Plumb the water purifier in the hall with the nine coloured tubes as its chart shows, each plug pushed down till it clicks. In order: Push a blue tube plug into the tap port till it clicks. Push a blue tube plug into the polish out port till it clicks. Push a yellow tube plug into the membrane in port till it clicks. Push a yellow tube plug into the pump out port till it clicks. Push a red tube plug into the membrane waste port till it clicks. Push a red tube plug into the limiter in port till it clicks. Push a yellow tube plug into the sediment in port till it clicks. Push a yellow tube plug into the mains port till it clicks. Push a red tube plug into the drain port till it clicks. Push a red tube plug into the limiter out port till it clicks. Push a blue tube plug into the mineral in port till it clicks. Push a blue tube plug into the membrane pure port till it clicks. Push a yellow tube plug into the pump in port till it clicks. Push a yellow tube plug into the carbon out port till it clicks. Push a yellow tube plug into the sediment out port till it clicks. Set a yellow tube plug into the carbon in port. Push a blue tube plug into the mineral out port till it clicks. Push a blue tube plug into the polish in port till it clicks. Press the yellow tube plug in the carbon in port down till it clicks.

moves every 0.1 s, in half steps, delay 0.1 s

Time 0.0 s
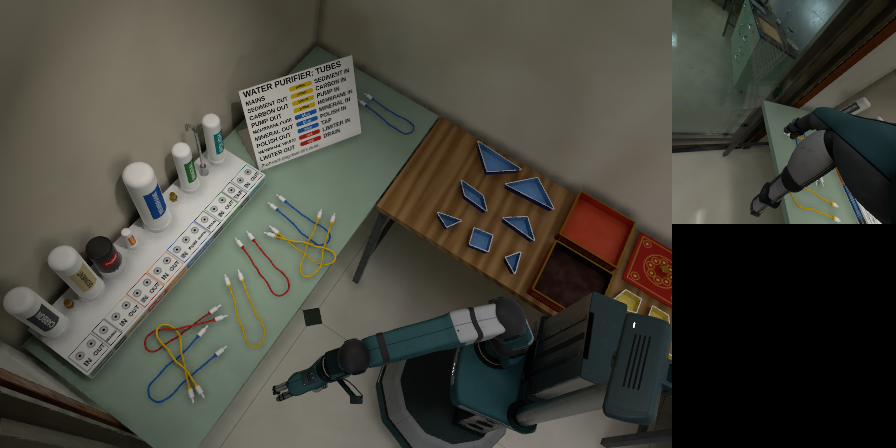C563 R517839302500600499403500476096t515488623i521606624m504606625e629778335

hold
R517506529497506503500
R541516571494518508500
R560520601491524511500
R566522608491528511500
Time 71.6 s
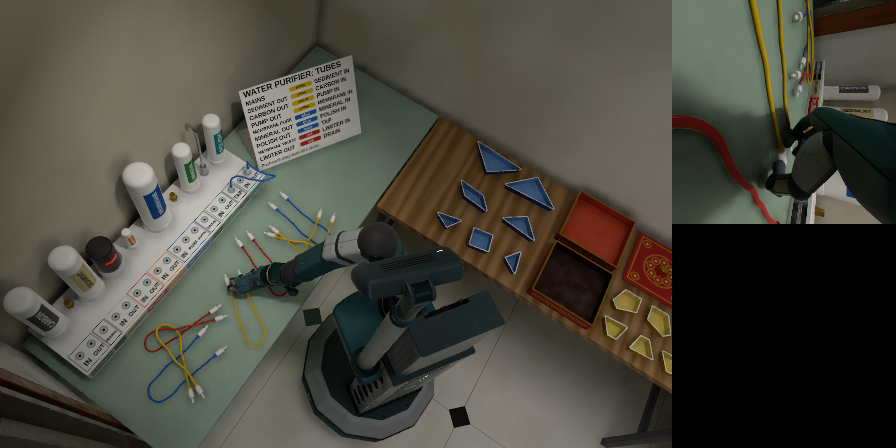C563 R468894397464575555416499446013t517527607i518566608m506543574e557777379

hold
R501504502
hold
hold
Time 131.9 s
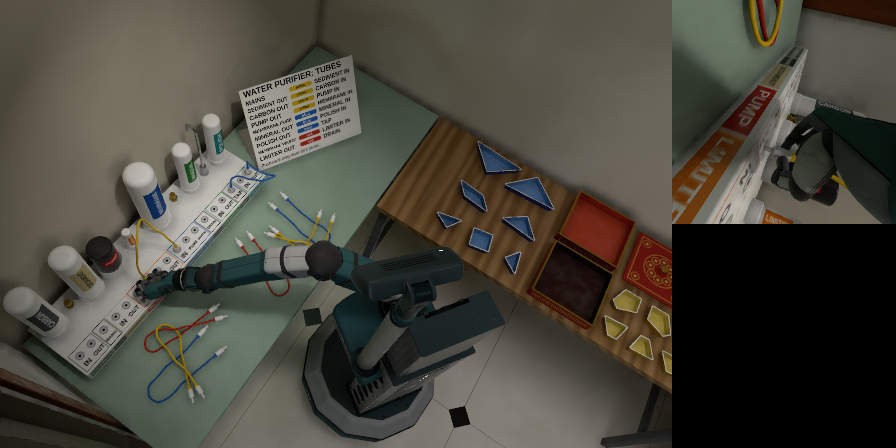C563 R398876387436551558431495428002t515534606i519557608m507545562e526802376

R502506499482510482500
R502506499488506489500
Rt504515491
hold
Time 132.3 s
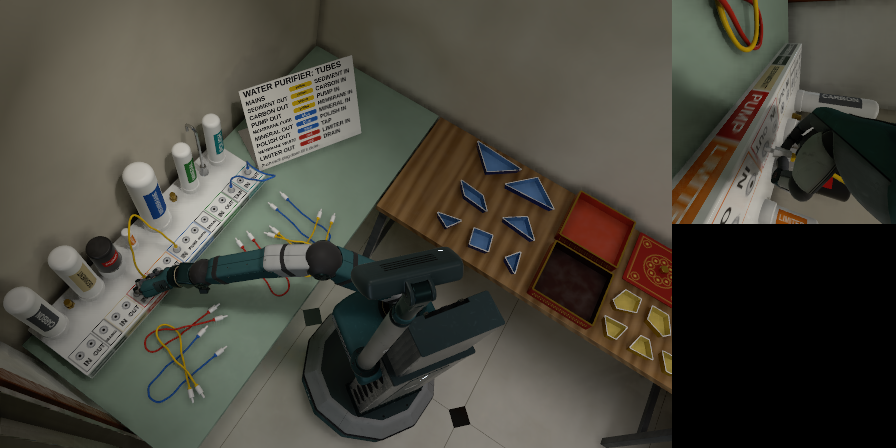C563 R399877387446564555426495433002t515534606i519557608m507545562e526802377

hold
hold
hold
hold
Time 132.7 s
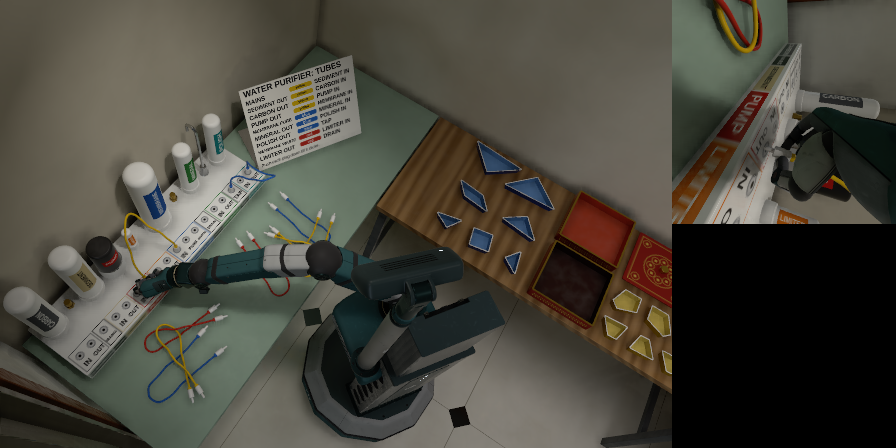C563 R399877387446564555426495433002t516534606i519557608m507545562e526802377

hold
hold
hold
hold
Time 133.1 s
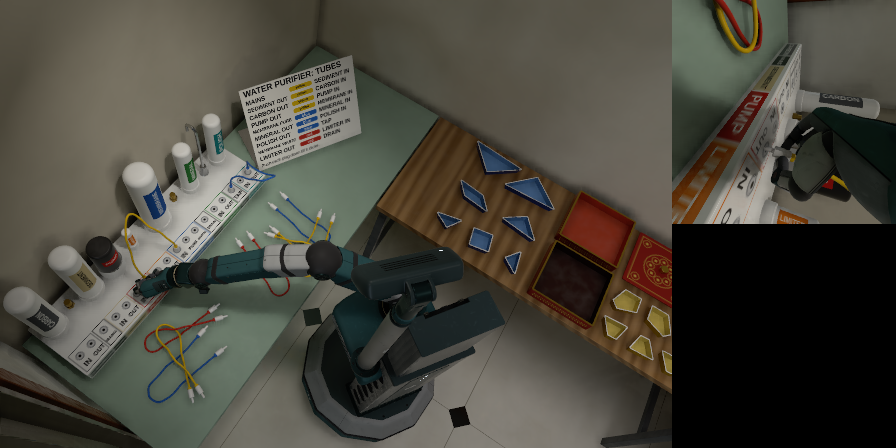C563 R399877387446564555426495433002t516534606i519557608m507545562e526802377

hold
R502500499
R502496499
R499494502
R497492505
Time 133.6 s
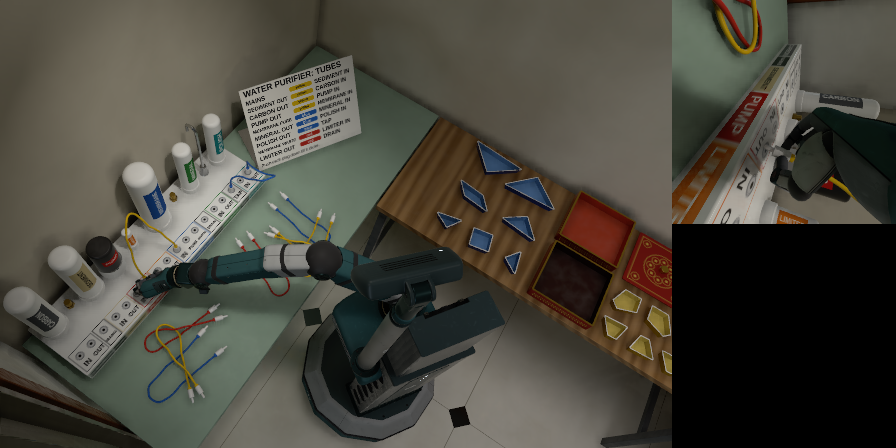C563 R399876387446564555426495433002t517534606i519557608m507545562e526802376

R495496505
R495498504
R497500503
R499498502
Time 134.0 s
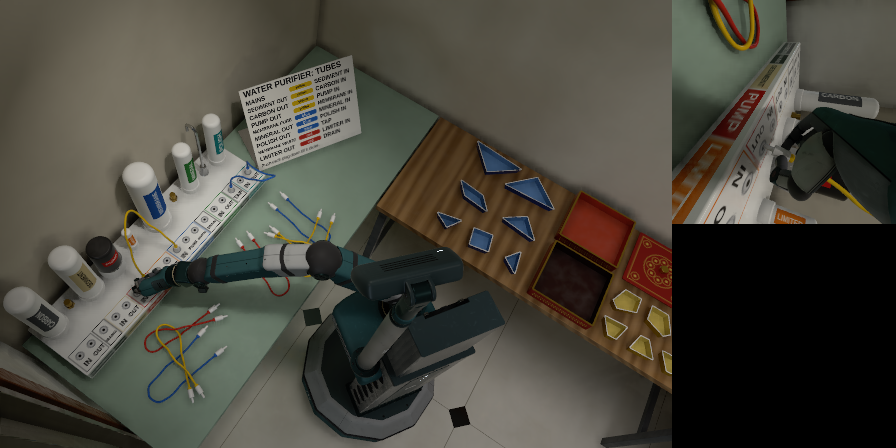C563 R398876387446564555426495433002t517534606i519557608m507545562e526802377

hold
hold
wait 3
R497502503500500500500
R493504504
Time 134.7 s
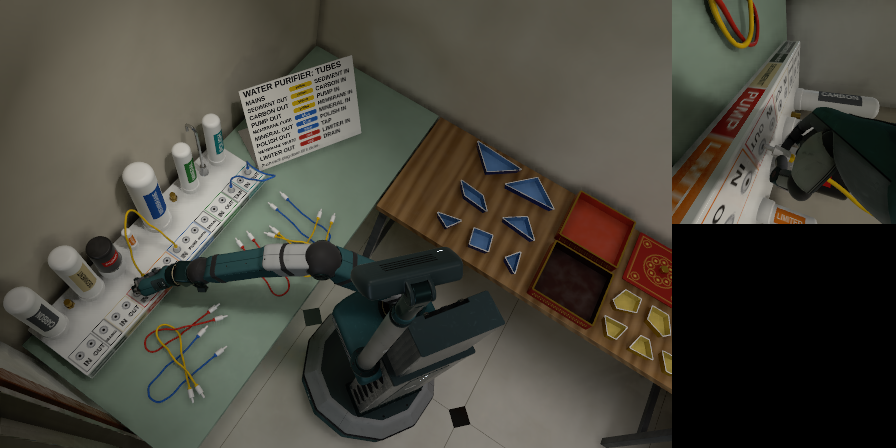C563 R398875388446564555426495433002t517534606i519557608m507545562e525802377

R493504504
hold
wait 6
R500502500
R499504498
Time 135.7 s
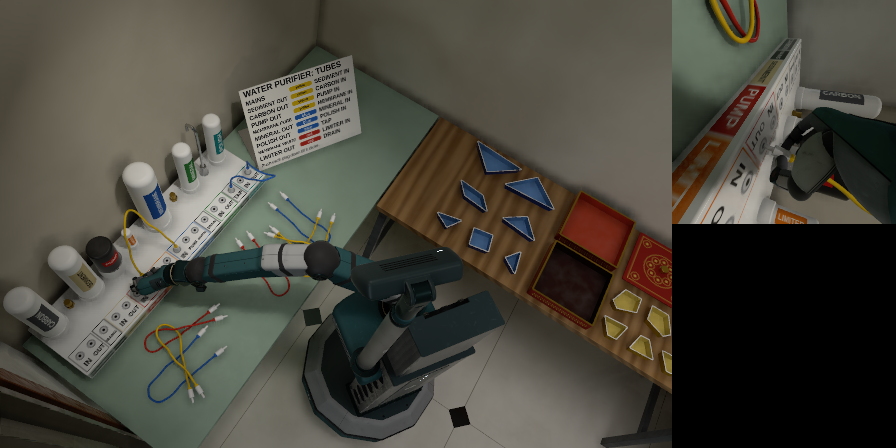C563 R396876388446564555426495433002t517534606i519557608m507545562e524804377

R499506498
R502506499
R502508499
R504510499
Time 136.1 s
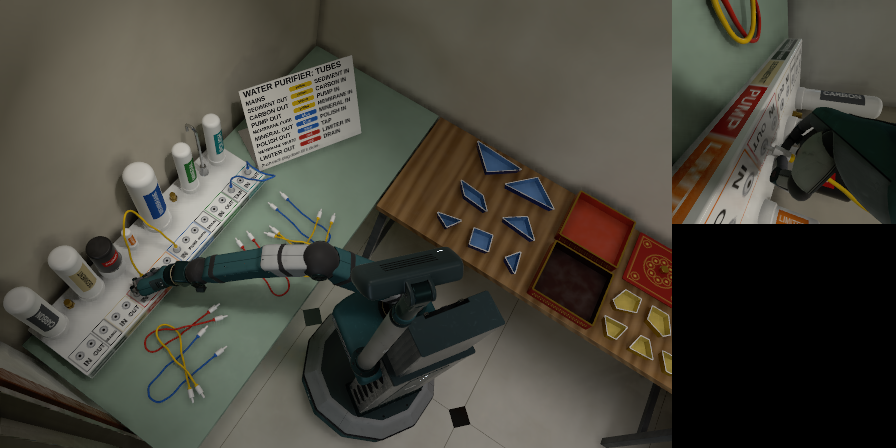C563 R396877388446564555426495433002t517534606i519557608m507545562e524804377

R504512499
hold
R502512499499500498500t504515491
hold
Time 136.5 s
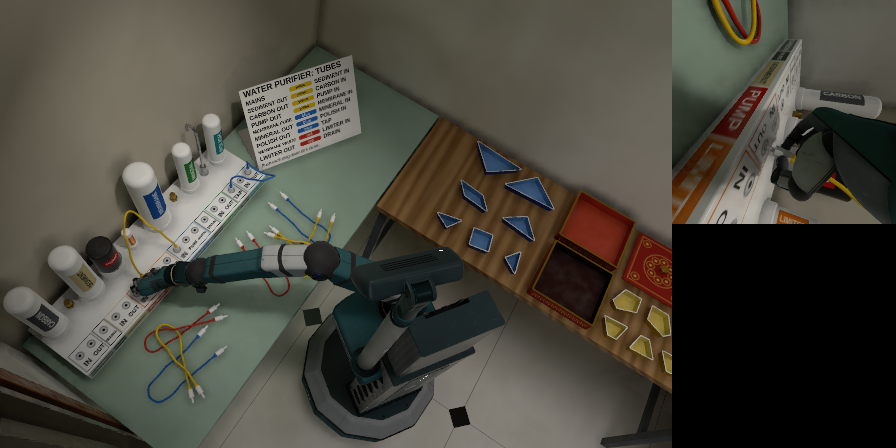C563 R396877388446564555426495433002t516534606i519557608m507545562e524804377

hold
hold
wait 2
R502502501
R502494501502500499500
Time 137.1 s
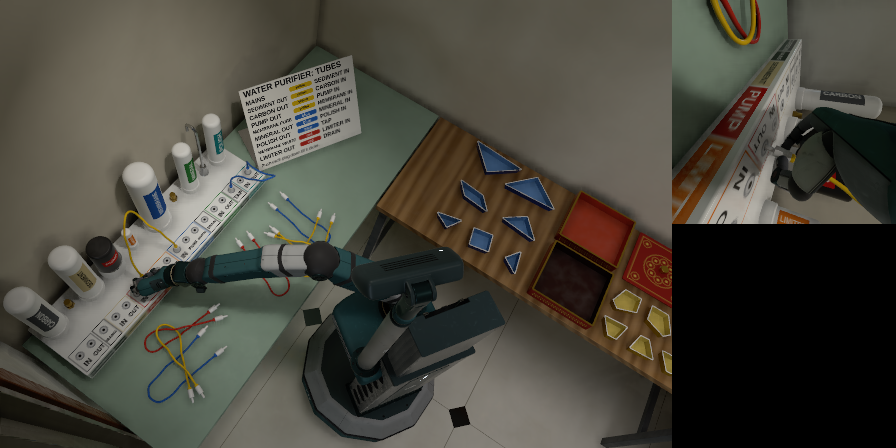C563 R396877388446564555426495433002t516534606i519557608m507545562e524804377

R504492499507496509500
R503494497514492519500
R501496498517492522500
R500498500516492520500
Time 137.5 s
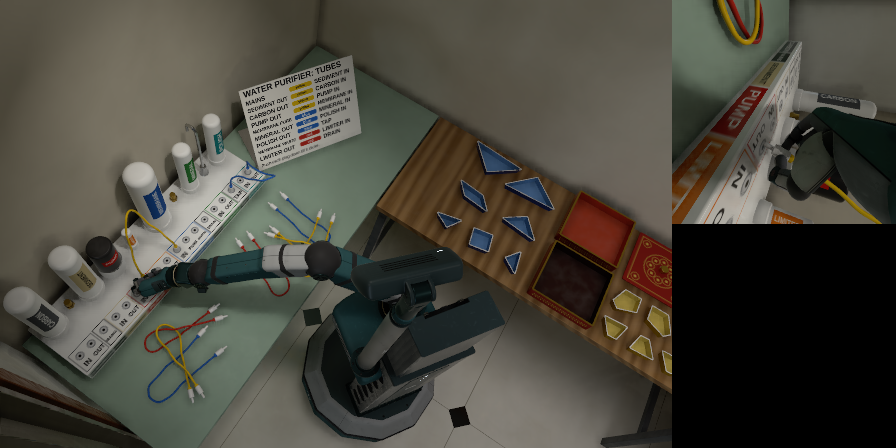C563 R397875388441558556428494431002t519534606i519557608m507545562e525803377

R502498499510496514500
R502500499
hold
hold
